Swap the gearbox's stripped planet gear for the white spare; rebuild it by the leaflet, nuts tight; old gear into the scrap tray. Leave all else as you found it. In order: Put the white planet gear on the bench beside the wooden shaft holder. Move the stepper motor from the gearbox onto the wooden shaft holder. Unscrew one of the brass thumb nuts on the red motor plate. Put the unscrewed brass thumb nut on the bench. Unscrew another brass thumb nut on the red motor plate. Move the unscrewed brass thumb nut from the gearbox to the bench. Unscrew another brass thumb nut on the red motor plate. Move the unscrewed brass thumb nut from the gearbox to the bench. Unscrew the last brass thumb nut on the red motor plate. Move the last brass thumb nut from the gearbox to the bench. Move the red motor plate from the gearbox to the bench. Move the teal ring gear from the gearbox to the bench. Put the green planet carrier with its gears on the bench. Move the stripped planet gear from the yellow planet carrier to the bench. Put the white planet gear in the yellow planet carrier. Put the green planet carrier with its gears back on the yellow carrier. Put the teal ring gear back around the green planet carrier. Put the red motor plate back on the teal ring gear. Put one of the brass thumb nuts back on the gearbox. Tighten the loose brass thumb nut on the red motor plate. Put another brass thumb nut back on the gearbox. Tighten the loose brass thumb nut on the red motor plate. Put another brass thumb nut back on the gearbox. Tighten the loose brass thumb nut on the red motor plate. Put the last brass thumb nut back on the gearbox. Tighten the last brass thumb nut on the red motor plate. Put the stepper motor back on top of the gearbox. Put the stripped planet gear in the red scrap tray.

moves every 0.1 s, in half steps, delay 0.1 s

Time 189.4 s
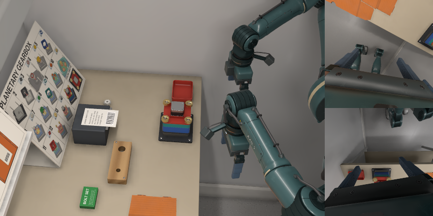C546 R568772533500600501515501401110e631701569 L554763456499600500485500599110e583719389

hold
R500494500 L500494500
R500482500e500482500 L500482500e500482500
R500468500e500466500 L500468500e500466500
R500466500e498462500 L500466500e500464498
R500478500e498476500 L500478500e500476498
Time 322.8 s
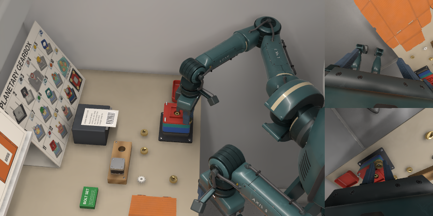C546 R530795522500600501470501404023e590736565 L540757406500600499445500584110e595712356

R500500498500394498500e496506500
R500500498500434500500
R500500498500476500500
hold
hold
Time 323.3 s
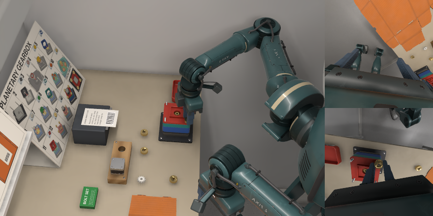C546 R530795521500600501531501405023e590737565 L540757406500600499445500584110e595712356

R500500498500500500510
hold
hold
hold
R500500502500508500500
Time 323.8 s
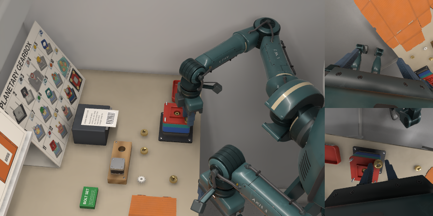C546 R530795521500600501531501405033e590737565 L540757406500600499445500584110e595712356

R500500502500548500500
R500500500500590500500
R500500500500610500500e500498500
R500500500500612500500
R500500500500614500500e502504502
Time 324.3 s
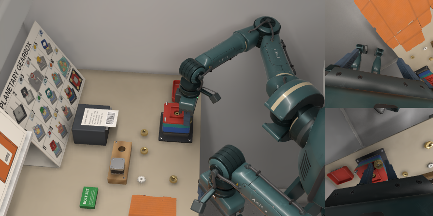C546 R530795521500600501467501406033e590736565 L540757406500600499445500584110e595712356

R500500500500614500500
R500500500500614502500
R500500500500614500500e502496500
R500500500500614500500
R500500500500612500500e500500500
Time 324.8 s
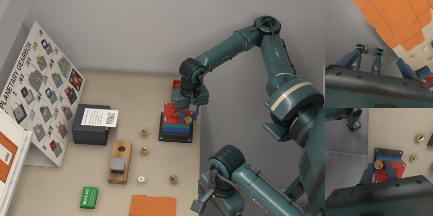C546 R530795521500600501402501483033e590736565 L540757406500600499445500584110e595712356

R500500500500612502500
R500500500500614502500e502502500
R502502500500614500500
R500500500500614500500
R500500500500614500500e500500500
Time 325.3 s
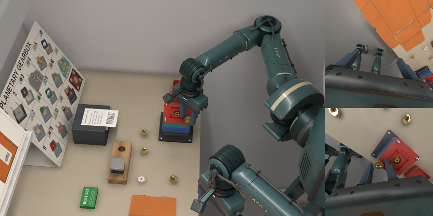C546 R530795521500600501436499577033e590735565 L540757406500600499445500584110e595712356

R500500500500614500500
R500500500500614500500
R500500500502614500500e498496500
R500500500502614500500
R500500500500612500500e500500500
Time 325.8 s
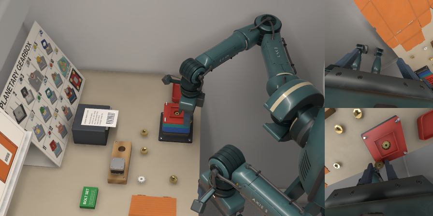C546 R530795521500600501536499593033e590734565 L540757406500600499445500584110e595712356

R500500500500612500500
R500500500500614500500e500498500
R500500500500614500500
R500500500500614500500e500498500
R500500500500614500500
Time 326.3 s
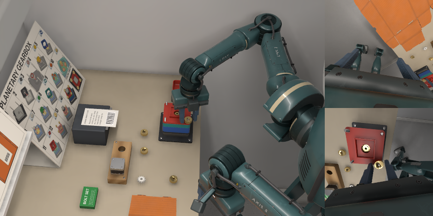C546 R530795521500600501599500515033e590733565 L540757406500600499445500584110e595712356

R498500500500606500480e500496500
R500500500502566500500
R500500500502524500500
hold
R500500500500492500500
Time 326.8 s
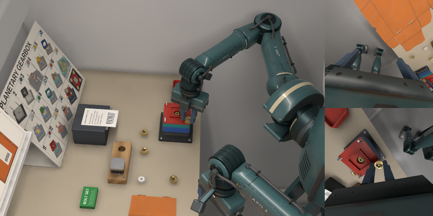C546 R530795521500600501589500455023e590732565 L540757406500600499445500584110e595712356

R500500500500452500500
R500500500498410500500e504508502
R500500500498390500500
R500500500500386500500
R500500500500386500500e500504500
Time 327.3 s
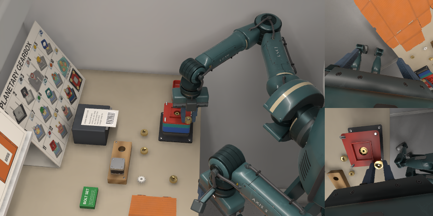C546 R530795521500600501598500519023e590733565 L540757406500600499445500584110e595712356

R498500500500388500500
R498500500500386500500e498508500
R498500500500386500500
R498500500500386500500
R498500500500386500500e496506498
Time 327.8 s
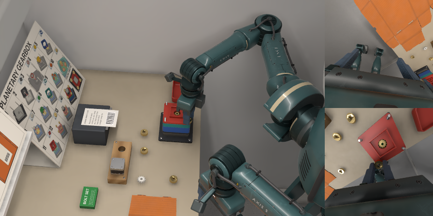C546 R530795521500600501533499595023e590734565 L540757406500600499445500584110e595712356

R498500500500386498500
R498500498500386498500
R498500498500386500500e498502500
R498500498498386500500
R498500498498386500500e500506500
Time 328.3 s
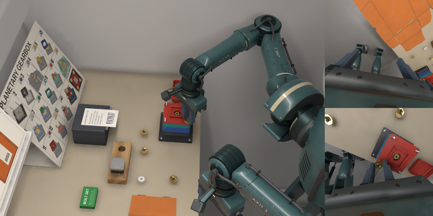C546 R530795522500600502434499575023e590735565 L540757406500600499446500584110e595712356

R498500498498386500500
R498500498498386498500e500508502
R498500498498386498500
R498500498498386498500
R498500498500386498500e498506502
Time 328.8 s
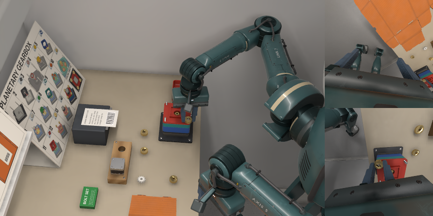C546 R530795522500600501402500479023e590736565 L540757406500600499445500584110e595712356

R498500498500386500500
R500500498500386500500
R500500498500386498500e500504502
R500500498500386498500
R500500498500386498500
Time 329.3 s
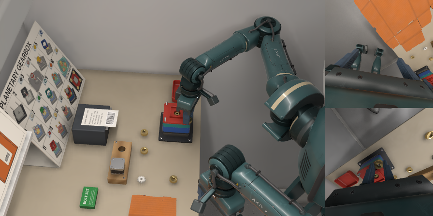C546 R530795521500600501471501404023e590736565 L540757406500600499445500584110e595712356

R500500498500394498500e496506500
R500500498500434500500
R500500498500476500500
hold
hold
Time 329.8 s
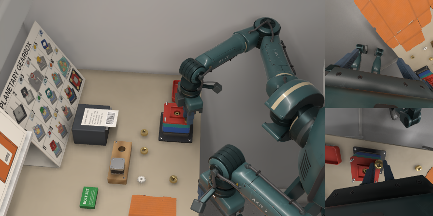C546 R530795521500600501531501405023e590737565 L540757406500600499445500584110e595712356

R500500498500500500510
hold
hold
hold
R500500500500526500500
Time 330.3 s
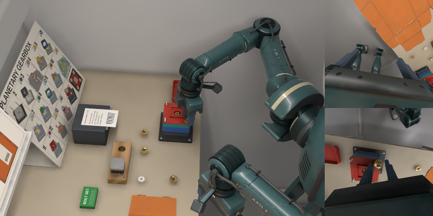C546 R530795521500600501531501405033e590737565 L540757406500600499445500584110e595712356

R500500500500570500500
R500500502500602500500e504498502
R500500502500612500500
R500500500500614500500e500500500
R500502500500614500500
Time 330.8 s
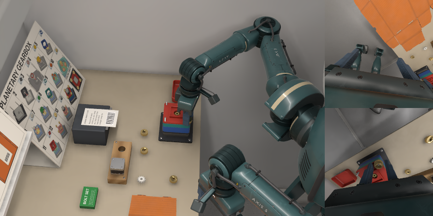C546 R530795521500600501457501410033e590736565 L540757406500600499445500584110e595712356

R500500500500614502500e500500498
R500500500500614502500
R500500500500614500500e500496500
R500500500500612500500
R500500500500614500500e500500500
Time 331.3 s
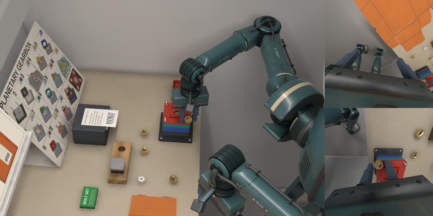C546 R530795521500600501400500493033e590736565 L540757406500600499446500584110e595712356

R500500500500614500500
R500500500500614500500e500502500
R500500500502614502500
R500500500502614502500
R500500500500614500500e500498500
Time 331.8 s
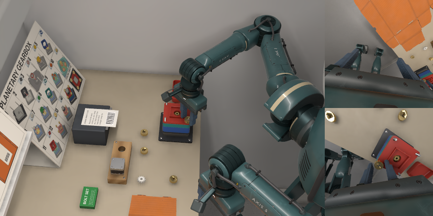C546 R530795521500600501445499583033e590735565 L540757406500600499445500584110e595712356

R502500500500614500500
R500500500500612500500e500500500
R500500500500614500500
R500500500500614500500e500500500
R500500500500614500500
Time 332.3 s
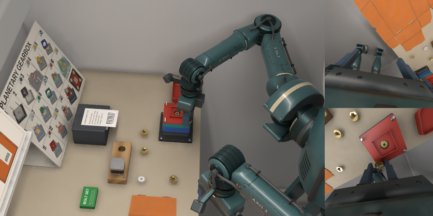C546 R530795521500600501546499589033e590734565 L540757406500600499445500584110e595712356

R500500500500612502500e500496498
R500500500502614500500
R500500500500614500500e500498500
R500502500500614500500
R500500500500612500500e500500500
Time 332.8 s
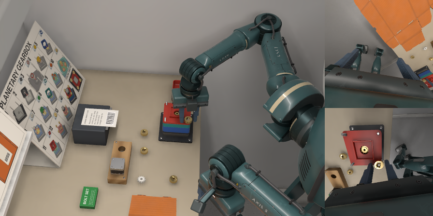C546 R530795521500600501600500504033e590733565 L540757406500600499445500584110e595712356

R500500500500588500480
R498500500500544500500
R500500500
hold
hold
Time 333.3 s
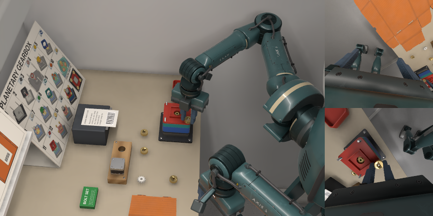C546 R530795521500600501589500455023e590733565 L540757406500600499445500584110e595712356

hold
R500500500500474500500
R500500500500430500500e498508500
R500500500500398500500
R500500500500388500500
R500500500500386500500e500504500
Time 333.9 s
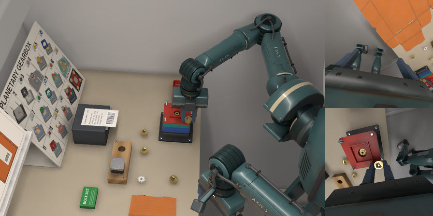C546 R530795521500600501600500508023e590733565 L540757406500600499445500584110e595712356

R498500500500386500500
R498500500500386500500
R498500500500386500500e498508500
R498500500500386500500
R498500500500386500500
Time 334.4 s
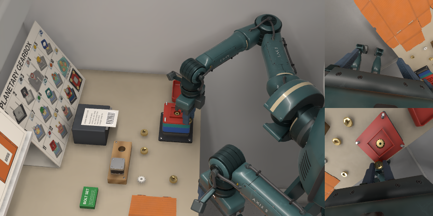C546 R530795521500600501542499591023e590734565 L540757406500600499445500584110e595712356

R498500500500386498500e496504500
R498500500500386498500
R498500498500386500500
R498500498498388500500e500504500
R498500498498386500500
